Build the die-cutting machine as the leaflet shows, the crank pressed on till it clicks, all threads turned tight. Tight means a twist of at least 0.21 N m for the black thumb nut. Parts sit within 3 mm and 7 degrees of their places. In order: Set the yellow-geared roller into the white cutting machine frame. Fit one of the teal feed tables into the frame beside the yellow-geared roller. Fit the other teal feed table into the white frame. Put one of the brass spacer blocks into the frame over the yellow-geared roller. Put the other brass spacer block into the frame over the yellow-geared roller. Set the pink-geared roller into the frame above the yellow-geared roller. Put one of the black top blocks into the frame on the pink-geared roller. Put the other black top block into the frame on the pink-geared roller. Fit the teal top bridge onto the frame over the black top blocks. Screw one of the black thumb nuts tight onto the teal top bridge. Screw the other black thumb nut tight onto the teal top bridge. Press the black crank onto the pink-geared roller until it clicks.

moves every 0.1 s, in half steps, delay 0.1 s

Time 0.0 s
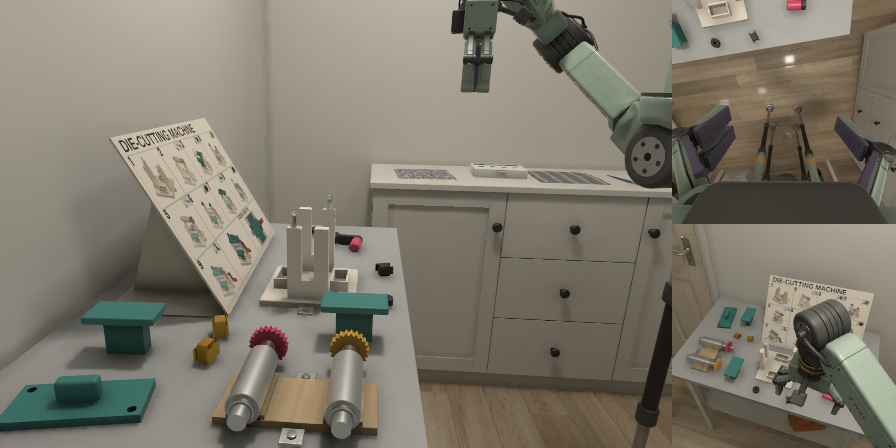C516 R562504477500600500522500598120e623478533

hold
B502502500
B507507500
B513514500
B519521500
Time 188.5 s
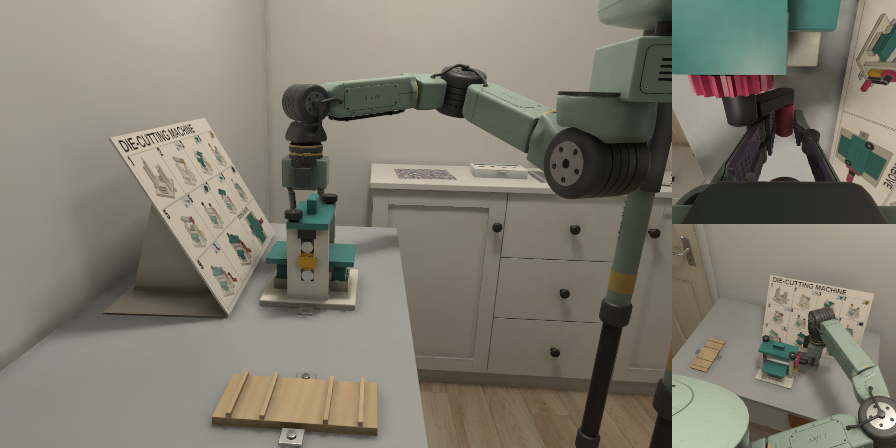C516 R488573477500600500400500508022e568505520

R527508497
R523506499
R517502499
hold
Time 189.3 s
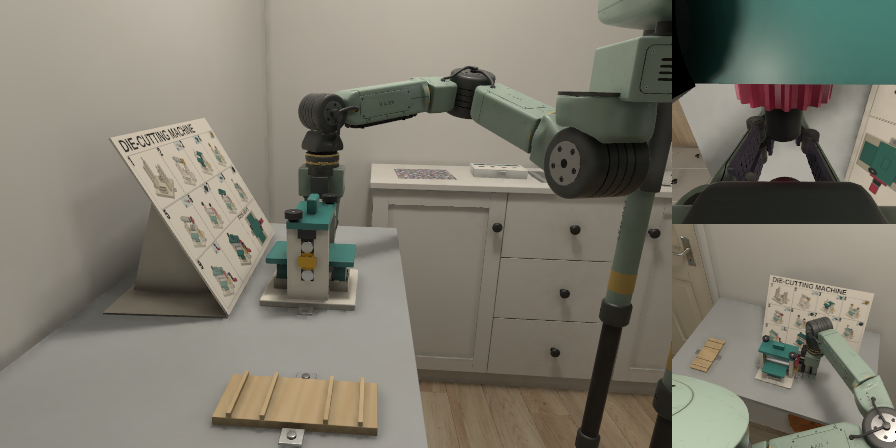C516 R494575476500600500400500508021e572505521

hold
R500498500500500500519
hold
hold
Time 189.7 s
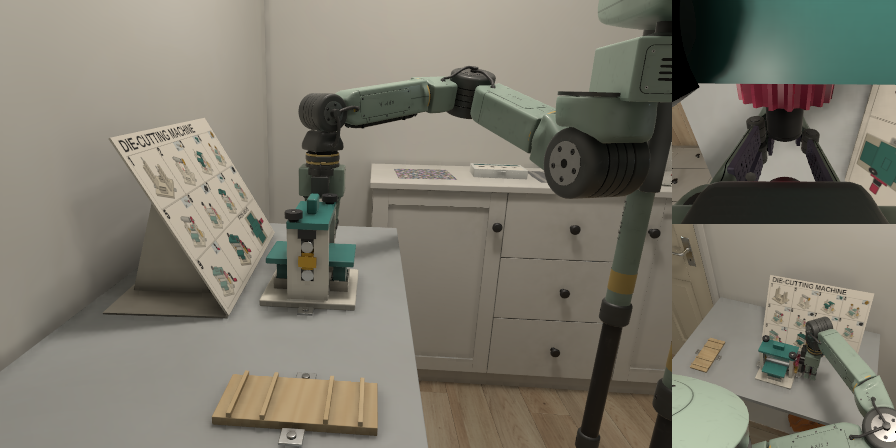C516 R494575476500600500400500508025e572504521

R500500500
hold
hold
R500492508
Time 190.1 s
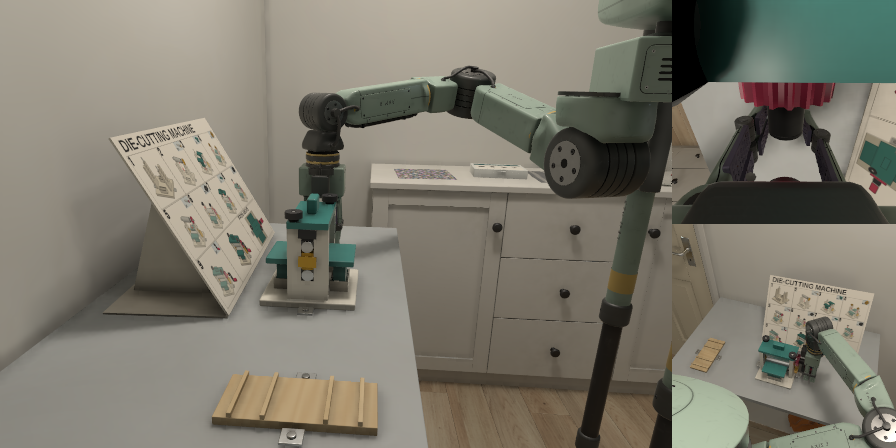C516 R494575476500600500400500508040e572504521

R501478523
R502464534
R504458541
R505450545500500500540
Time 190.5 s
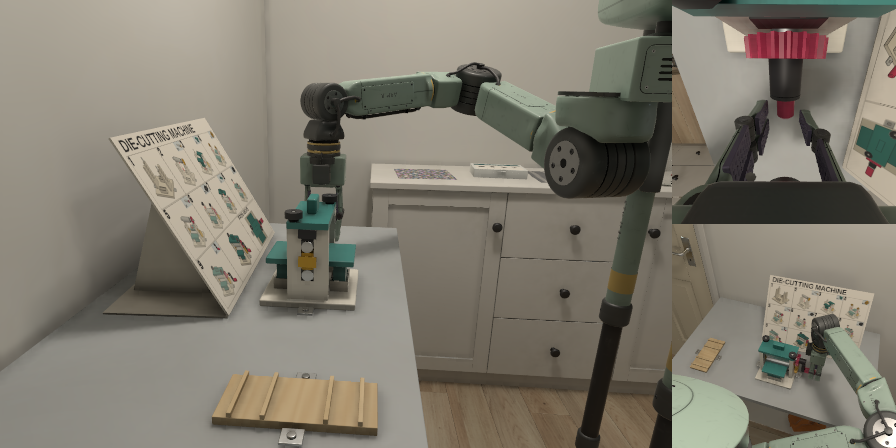C516 R495568483500600500400500508040e576502522

R504442549e527486503
R503432556
R503424565
R505424563
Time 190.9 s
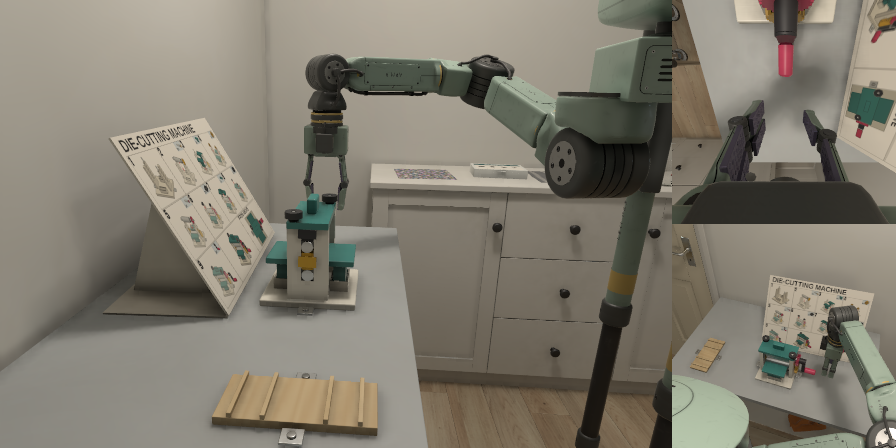C516 R496553495500600500400500508059e582498522

R504432555
R502450540
R502466528
R501482517
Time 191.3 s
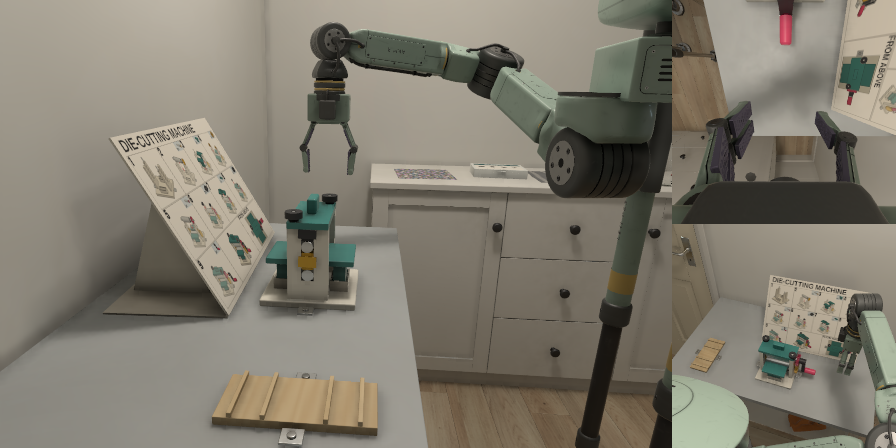C516 R497541505500600500400500508080e584494521

R499490510
R500496503
R501498501
hold
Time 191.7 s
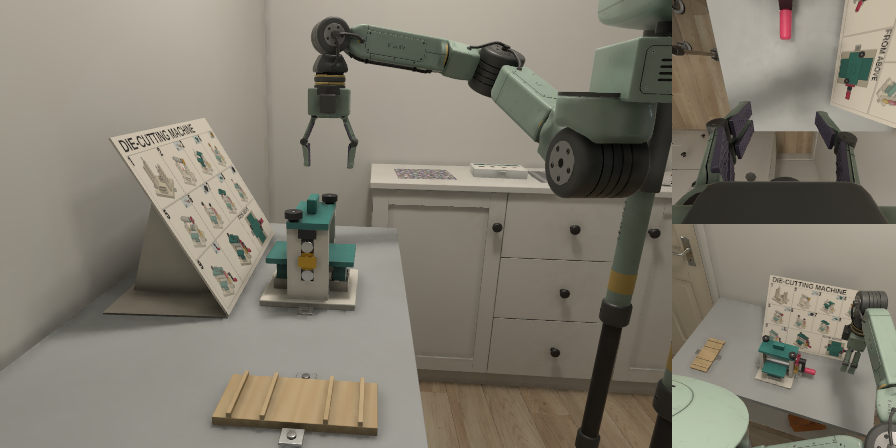C516 R497540506500600500400500508080e585493521

R500500500
hold
hold
hold
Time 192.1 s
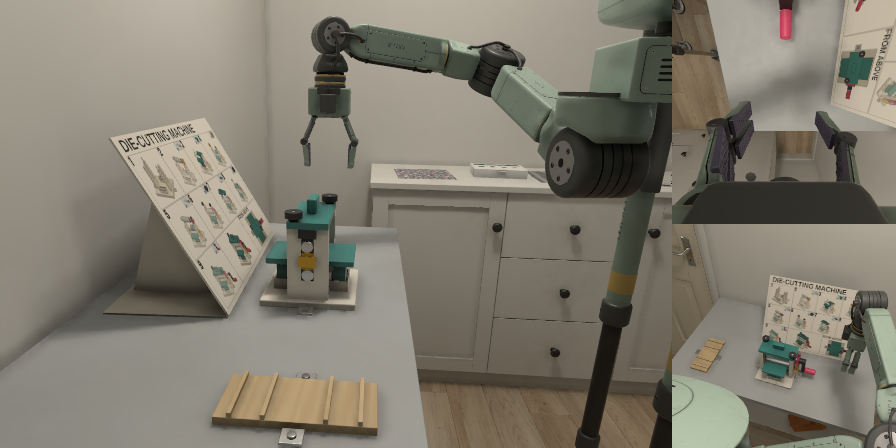C516 R497540506500600500400500508080e585493521

hold
hold
hold
hold
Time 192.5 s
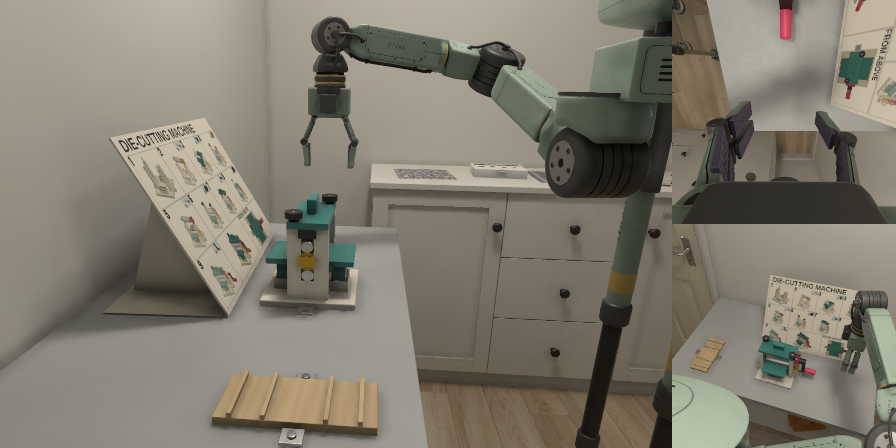C516 R497540506500600500400500508080e585493521

done
